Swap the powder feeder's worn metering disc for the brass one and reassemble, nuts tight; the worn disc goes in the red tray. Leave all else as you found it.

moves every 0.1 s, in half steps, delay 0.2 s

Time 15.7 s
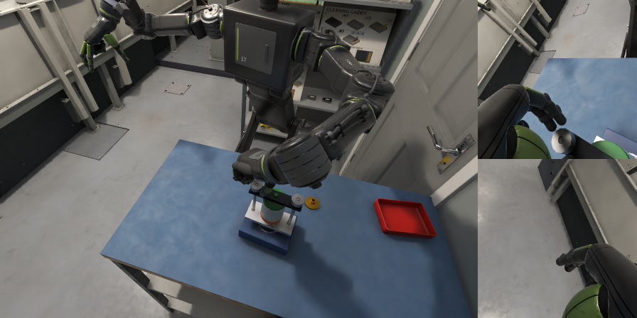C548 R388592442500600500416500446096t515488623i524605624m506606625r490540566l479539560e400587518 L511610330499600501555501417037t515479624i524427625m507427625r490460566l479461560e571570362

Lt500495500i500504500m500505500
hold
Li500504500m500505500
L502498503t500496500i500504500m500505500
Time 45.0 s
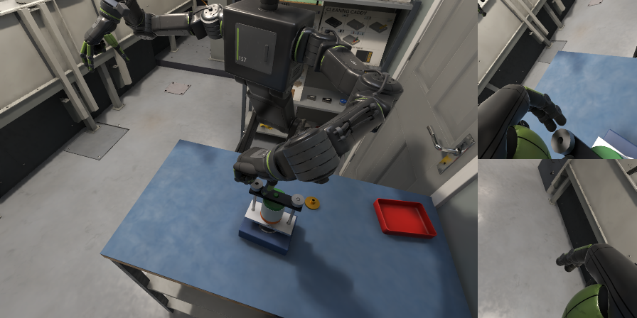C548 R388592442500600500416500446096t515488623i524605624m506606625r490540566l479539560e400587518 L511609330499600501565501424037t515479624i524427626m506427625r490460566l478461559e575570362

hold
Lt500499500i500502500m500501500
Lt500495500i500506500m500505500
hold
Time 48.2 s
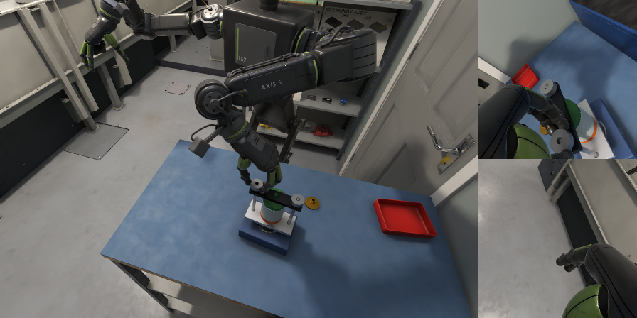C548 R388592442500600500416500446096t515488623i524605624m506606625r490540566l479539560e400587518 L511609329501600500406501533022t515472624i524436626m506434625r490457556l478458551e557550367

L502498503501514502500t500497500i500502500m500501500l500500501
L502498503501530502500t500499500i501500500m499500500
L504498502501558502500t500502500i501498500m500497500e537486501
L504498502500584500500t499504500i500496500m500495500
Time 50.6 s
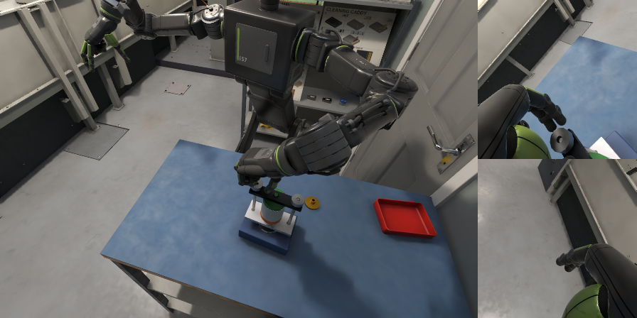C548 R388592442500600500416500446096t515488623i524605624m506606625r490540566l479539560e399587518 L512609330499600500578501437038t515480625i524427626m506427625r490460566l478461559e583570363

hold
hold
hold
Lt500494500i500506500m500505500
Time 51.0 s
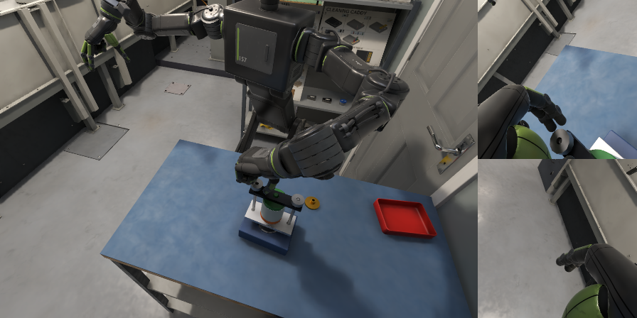C548 R388592443500600500416500446096t515488623i524605624m506606625r490540566l479539560e399587518 L512609330500600500573501431038t515480625i524427626m506427625r490460566l478461559e579570363

hold
Lt500494500i500506500m500505500
L502498503500498500500t500498500i500502500m500502500
L504498502500484500500t501487497i499507498m500506498r500500499l501500499
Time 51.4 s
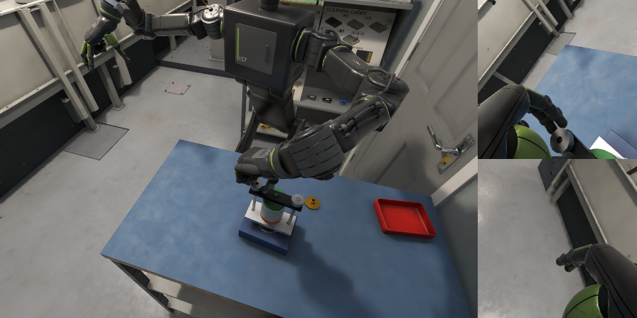C548 R388592442500600500416500446096t515488623i524605624m506606625r490540566l479539560e399587518 L512609330500600500573500431029t515475625i524432626m506431625r490460566l478461559e578570363

L504498502500464500500t503472490i498515495m500513495r500500497l501499498
L504498502499436498500t505461482i497521492m499519491l501500497e564496514
L504496502497414500500t505466485i498518494m499517493r500500497
L504496502498404501500t504468487r500500497l500500498e581488528
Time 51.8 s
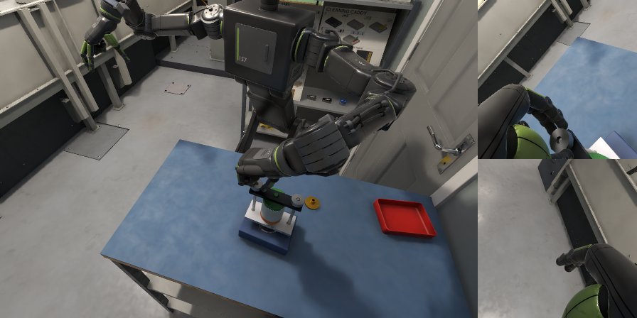C548 R388592442500600500416500446096t515488623i524605624m506606625r490540566l479539560e399587518 L512609330500600500585500447022t514471624i524435625m506433625r490460564l479461558e583570363

L503496500500404503500t504473490i498516495m500515495l501500498
L501496502500408500500t503479492i497512496m500511496r500500497l501499498
L501496502500412500500t503485495i497509497m500509497l501499498
L503498500498416501500t503490497i498507498m500506498r500499497l500500498
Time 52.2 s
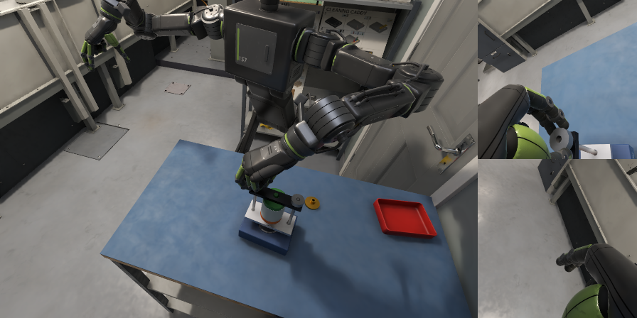C548 R388592443500600500416500446096t515488623i524605624m506606625r490540566l479539560e399587518 L512609330501600500597499522021t514470624i525435625m506433625r490460561l479461555e601567370

L503498500497416500500t503493499i499505499m500505499l500500498e500478503
L503498500499414498500r500499498
L503498500502408499500t501491498i499507498m500506498r500499498l500499499
L503498500500402500500t501490497l500499499e443474482
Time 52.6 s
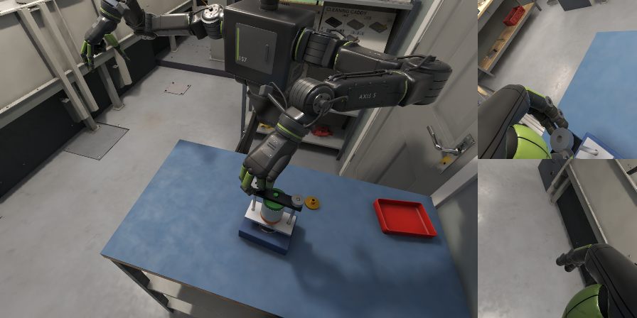C548 R388592442500600500416500446096t515488623i524605624m506606625r490540566l479539560e399587518 L511609330500600500571500570023t516471624i524434625m506433625r490459558l479460553e603564371

L502498499499400498500t500492498i499506499m500505498r499499499
L502498499499398498500t500493498i498506499r499499499l500499499e415472480
L503498500500398500500t500488497i498507498m500505498
L503496500500400500500r500499499e406482488
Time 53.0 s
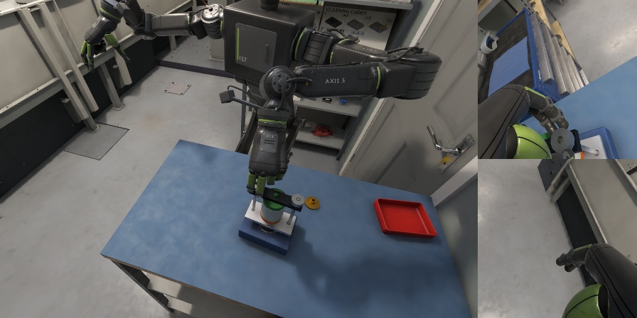C548 R388592443500600500416500446096t515488623i524605624m506606625r490540566l479539560e399587518 L511609330500600500506500600023t516472624i525435625m506434625r490458557l479459552e592559367

L503498500499400498500t501488497e405482494
L503498500499400498500e403466505
L503498500500400500500t502486496m500506498e403458515
L503492500500410500500t502485496i499507498e417470517
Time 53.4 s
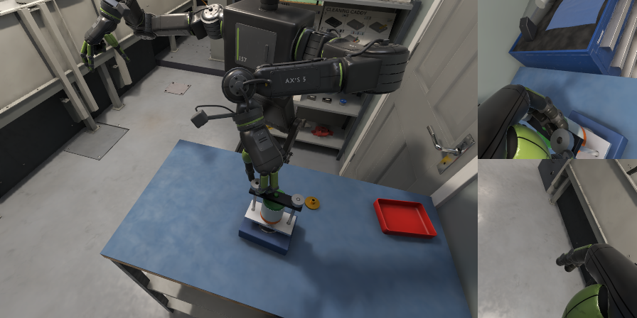C548 R388592442500600500416500446096t515488623i524605624m506606625r490540566l479539560e399587518 L511609330500600500435500576023t515472624i524436625m506434625r490457556l478458551e572555365

L503472500499446498500t502484496e448474517
L508456497500488500500i499508498m500507498e486474512
L527458486500522500500e532476507
L550470470500546500500t502486496e564482501
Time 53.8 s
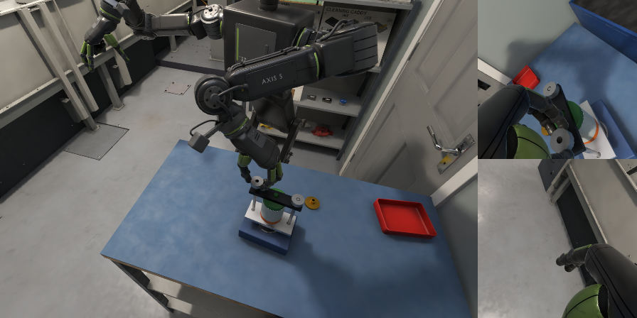C548 R388592442500600500416500446096t515488623i524605624m506606625r490540566l479539560e399587518 L511605330501600500406501534022t515472624i524435625m506434625r490457556l478459551e556547368

L572482449500560500500t501488497i498507498m499506498e593492500
L587492439501564502500t501491497i498506498m500504498e615512500
L593498434501566502500t501492498i499505499
L592500435498568501500t501493498i499504499m500503499
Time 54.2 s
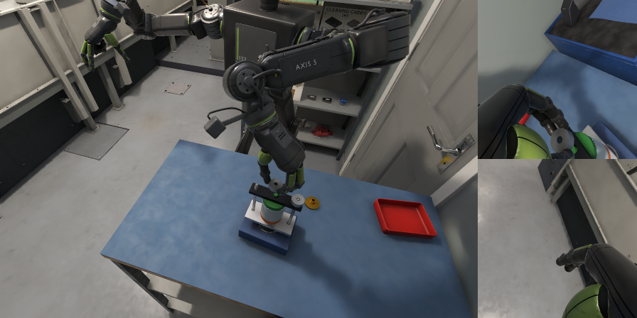C548 R388592443500600500416500446096t515488623i524605624m506606625r490540566l479539560e399587518 L523600321501600500423500564022t515472624i524435625m506434625r490457556l478459551e570543369

L583508441498568501500t501489497i499506498m500505498
L574520448500568500500t502483495i498509497m500508497
L557538460498570501500t502482495m500508497
L544560472498570501500t502479494i498511497m500509497
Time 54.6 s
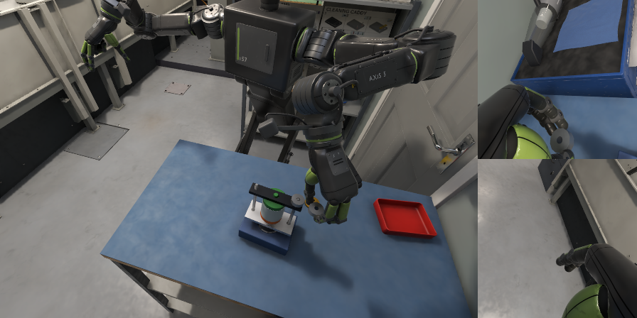C548 R388592442500600500416500446096t515488623i524605624m506606625r490540566l479539560e400587518 L541601307500600501465499593023t515472624i524435625m506434625r490457556l478459551e596550371

L526582484498568501500t502478493m499510497
L513596494498568501500
L504606499500568500500t502481494m500509497
L500608503501566502500t501484495i499509497m500508497
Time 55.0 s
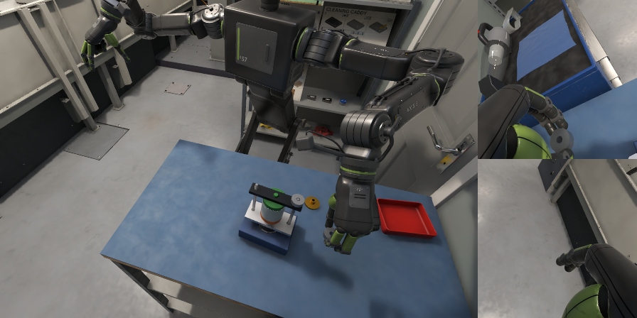C548 R388592442500600500416500446096t515488623i524605624m506606625r490540566l479539560e399587518 L550619302501600500523500597022t516471624i523435625m505434625r490457556l478459551e612565377

L498604504500562503500t501486496i499508498m501506497
L500596503500558503500t500489497i499507498m500505498
L498586501500548503500
L498572501500534503500
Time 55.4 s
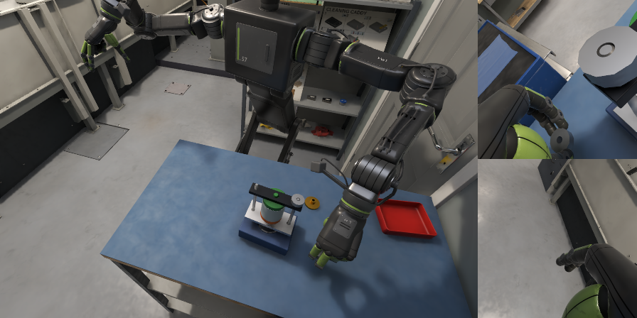C548 R388592442500600500416500446096t515488623i524605624m506606625r490540566l479539560e399587518 L550640302501600500560499580022t515471624i524435625m506434625r490457556l478459551e613571376

L500544503498520501500t501487497m500506498
L500514503
hold
hold
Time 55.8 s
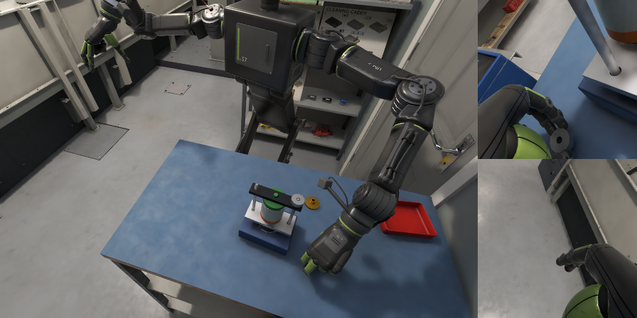C548 R388592442500600500416500446096t515488623i524605624m506606625r490540566l479539560e399587518 L550653301500600500577500564022t515472624i524435625m506434625r490457556l478459551e609577374

hold
Lt501488497
Lt501489497i499506498m500505498
L498496504
hold
Lt502487496i499507498m500506498
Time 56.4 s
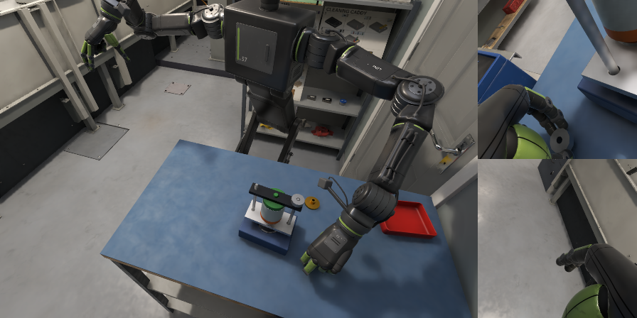C548 R388592442500600500416500446096t515488623i524605624m506606625r490540566l479539560e400587518 L550653301500600500577500564022t515472624i524435625m506434625r490457556l478459551e609577373

Lt502485496i499508498m500507498
Lt502484495i499509498
L501500502t502482495m500508497
L501504502t502483495
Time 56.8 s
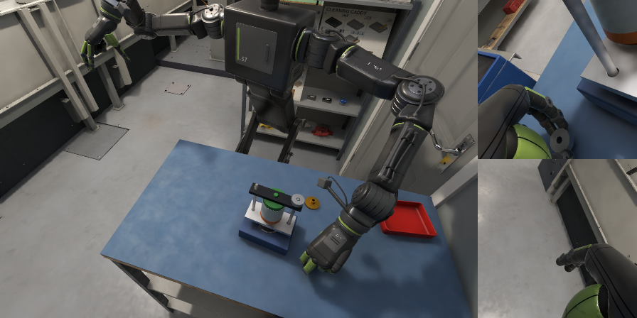C548 R388592442500600500416500446096t515488623i524605624m506606625r490540566l479539560e400587518 L549652302500600500577500564022t515472624i524435625m506434625r490457556l478459551e609577374

L500506503t501485496m500507497
L500506503t501487497i498508498m500506498
L500508503t501489497i498507498
L501508502t501490497i498506498m500505498
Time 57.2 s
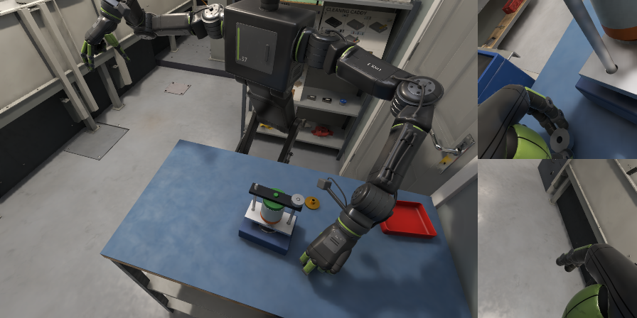C548 R388592442500600500416500446096t515488623i524605624m506606625r490540566l479539560e400587518 L549654302500600500577500564022t515471624i524435625m506434625r490457556l478459551e609578373

L501506502t501491498i499505499m500504499
hold
L501496502t502486496i499506498m500505498
Lt502485496i499507498m500506498
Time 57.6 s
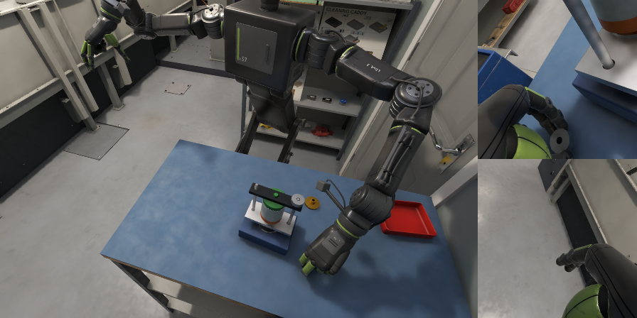C548 R388592442500600500416500446096t515488623i524605624m506606625r490540566l479539560e400587518 L549656302500600500577500564023t515473624i524436625m506434625r490457556l478459551e609579373

hold
hold
hold
hold
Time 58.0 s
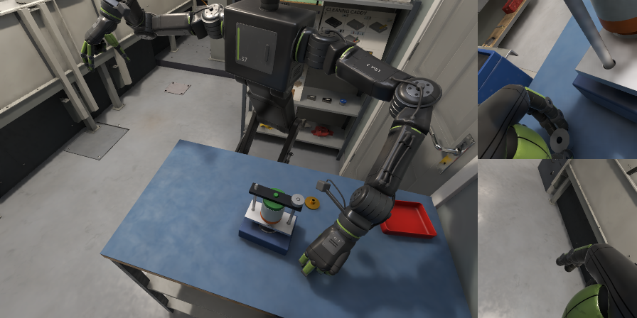C548 R388592442500600500416500446096t515488623i524605624m506606625r490540566l479539560e399587518 L549655301500600500577500564022t515472624i524436625m506434625r490457556l478459551e609579373

L500498503t501492498i499504499m500503499
Lt500499500i500501500m500501500
Lt500502500i500498500m500498500
Lt500504500i500496500m500496500
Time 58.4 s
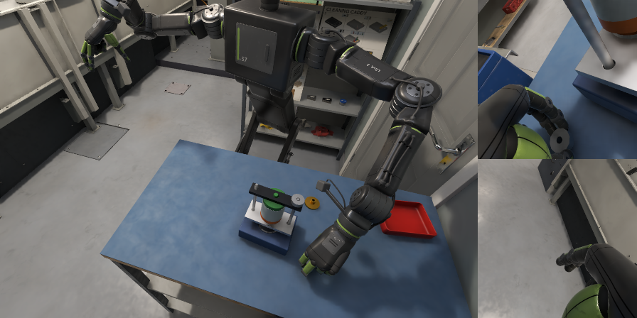C548 R388592442500600500416500446096t515488623i524605624m506606625r490540566l479539560e399587518 L549655302500600500577500564023t515472624i524435625m506434625r490457556l478458551e609579373

Lt500509500i500489500m500490500r500501502l500501501
Lt500516500i500483500m500483500r500501504l500501503
Lt500512500i500487500m500488500l500501503
Lm500494500r500501506l501501505
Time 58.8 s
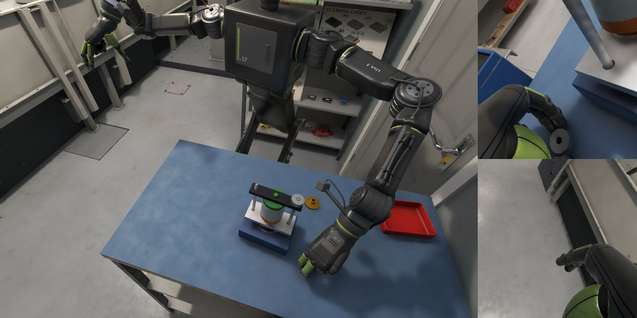C548 R388592442500600500416500446096t515488623i524605624m506606625r490540566l479539560e399587518 L549656302500600500577500564036t515478624i524428626m506427625r490458557l478459551e609579373

hold
Lr500500504l500500503
Lr500500502l500500502
Lr500500502l500500502
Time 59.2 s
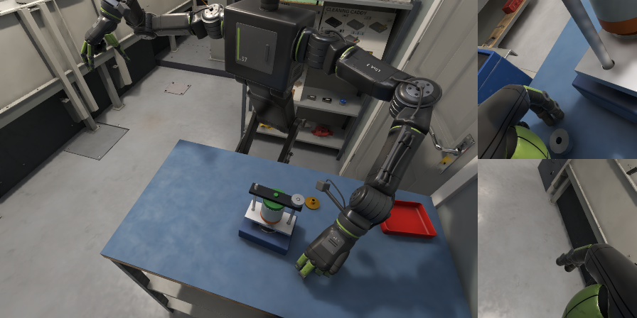C548 R388592442500600500416500446096t515488623i524605624m506606625r490540566l479539560e400587518 L549656302500600500577500564056t515488624i524418626m506418625r490459563l479460557e609579373

L501490502
L501472502r500500502
L501452502500494500500
L501432502500480500500l501501501
L501418504500468500500
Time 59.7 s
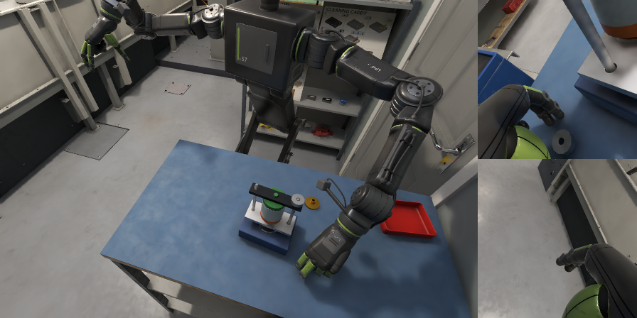C548 R388592442500600500416500446096t515488623i524605624m506606625r490540566l479539560e400587518 L549653302500600500577500564056t515488624i524418626m506418625r490459565l478460559e609578373

L500406503500460500500
L500402503500458500500
L498400501500458500500e505470507
L498400504502456499500e496466501
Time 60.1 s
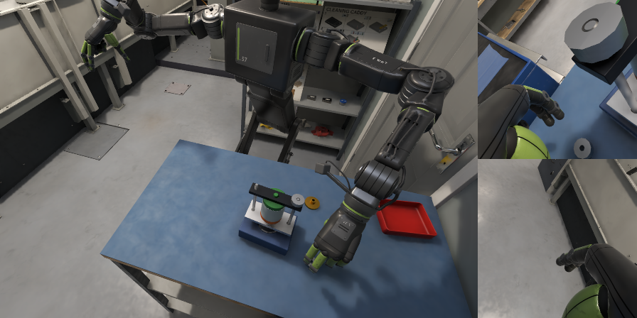C548 R388592442500600500416500446096t515488623i524605624m506606625r490540566l479539560e400587518 L550636302500600500561500579056t515488624i524418626m506418625r490459566l479461560e614572377

L493400507502454499500e488466496
L485408520500452500500e484466494
L469422539500452500500
L454436557502452499500
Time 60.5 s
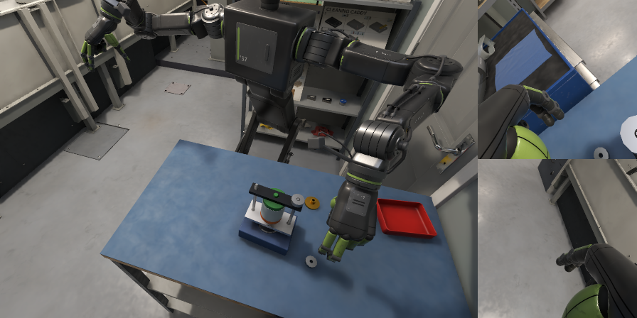C548 R388592442500600500416500446096t515488623i524605624m506606625r490540566l479539560e399587518 L549615302500600500532500595056t515488624i524418626m506418625r490459566l479461560e614566377

L445456568502454499500
L447476567502458499500
L460498550502466499500
L476510532502476499500
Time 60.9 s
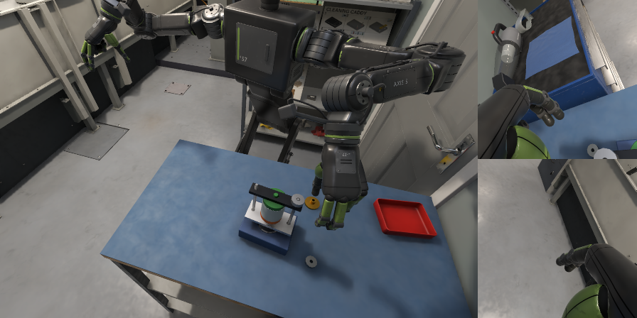C548 R388592442500600500416500446096t515488623i524605624m506606625r490540566l479539560e399587518 L540601313499600499496501600056t515488624i524418626m506418625r490459566l479461560e608558375

L492508516502488499500
hold
hold
hold
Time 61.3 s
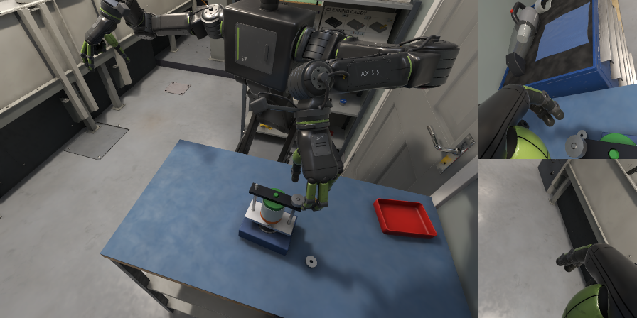C548 R388592442500600500416500446096t515488623i524605624m506606625r490540566l479539560e399587518 L534601320500600499477501597056t515488624i524418626m506418625r490459566l479461560e601555372

hold
L498518501t500495500i500505500m500505500e497498500
L498536501t500488500i500512500m500512500
L500538503t500488500i500512500m500512500
